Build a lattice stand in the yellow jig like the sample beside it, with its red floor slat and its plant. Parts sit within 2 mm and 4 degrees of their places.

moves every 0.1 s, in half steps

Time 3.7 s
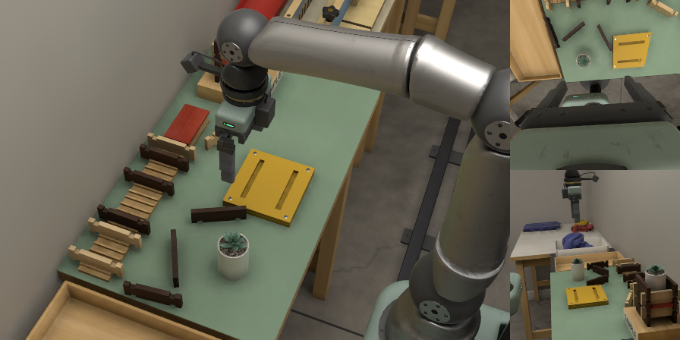C550 R500718442500600500536500593110e580651400

R500500500500500500460
R493494504500500500460
R481484509500500500460
R457482521500500500460
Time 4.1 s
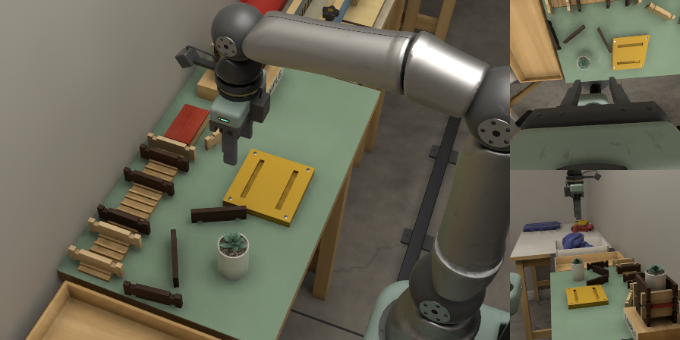C550 R497716444500600500536500593037e578651401

R434488533500500500472
R417504542
R415522542
R419542538
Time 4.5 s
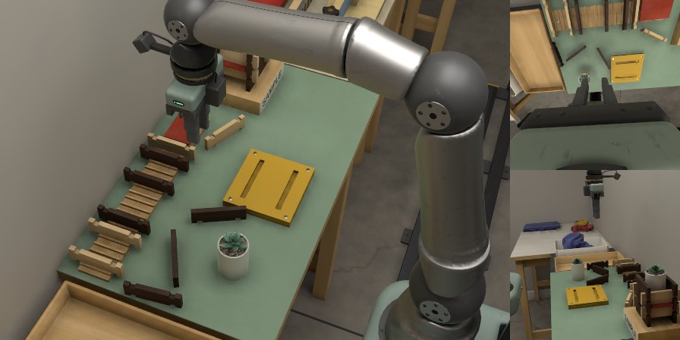C550 R479718453500600500536500593025e562653410

R429560534
R437574531
R443580528
R446584526
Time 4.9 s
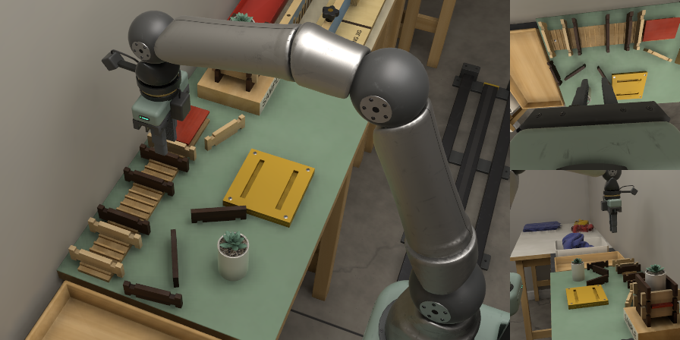C550 R467733459500600500536500593025e546659419

R450586525
R453586525
R454588524
R459582520
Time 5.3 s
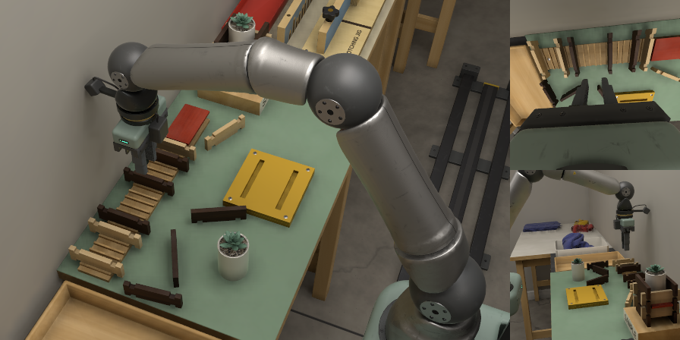C550 R456752464500600500536500593025e533667425

R466572516
R476554512
R482536510
R491522505
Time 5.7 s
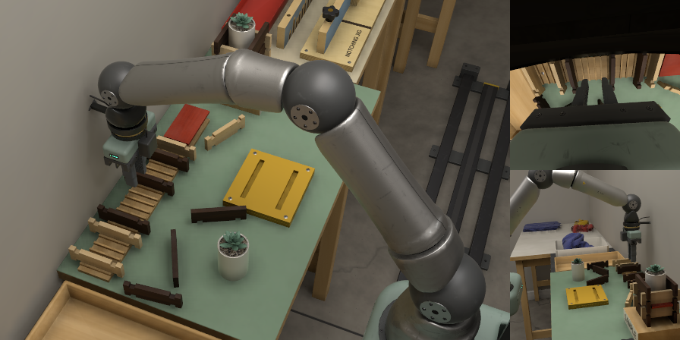C550 R450765467500600500536500593025e526674429

R498514501
R500506500
hold
hold
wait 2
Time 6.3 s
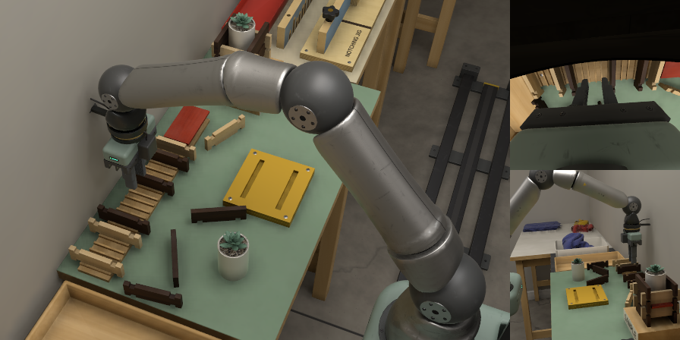C550 R450766467500600500536500593025e525675430

R495506485
R487512469
R479518452
R477524443
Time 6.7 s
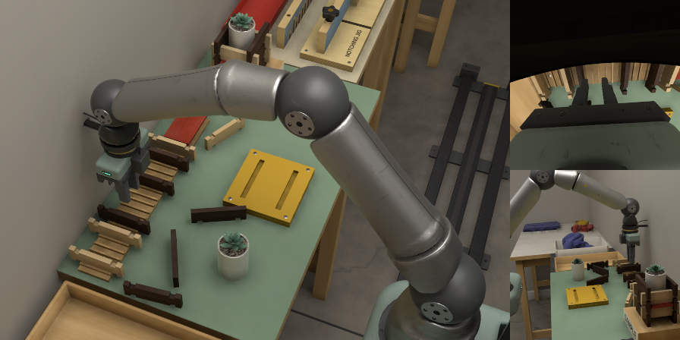C550 R446769459500600500537500593025e524675427

R479528452
R487532469
R494534487
R499532496
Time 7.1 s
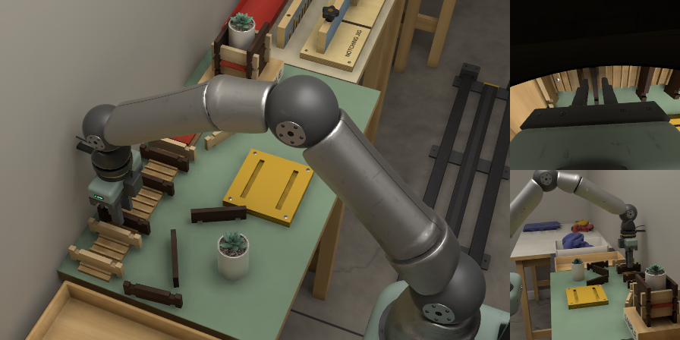C550 R444776453500600500536500593025e520677425

R500524500
R500516500500500500476
R500508500
hold
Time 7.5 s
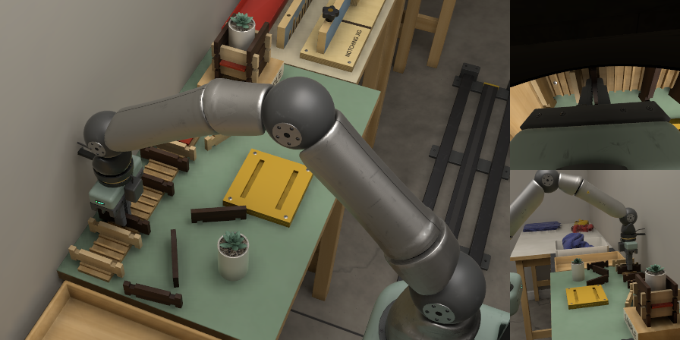C550 R444779453500600500536500593009e519678425

R500502500
R500500500
R500484500
R503464500500504500500
R517444504500520500500
